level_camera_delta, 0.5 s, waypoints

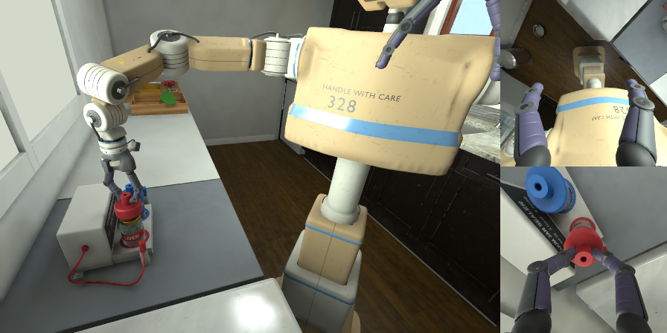R -316 425 553, 1 100 0, 96 -1 -27, 17, tips 0 -17 145, 0 17 146. L 282 31 398, 0 100 0, -89 0 45, 126, tips 0 75 146, 0 -74 147. Base. Camera 609, 3 48 87, 100 -6 0

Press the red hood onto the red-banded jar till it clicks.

R498508498500500501485t500526487i500463478 L499500502500500500500 B500500500
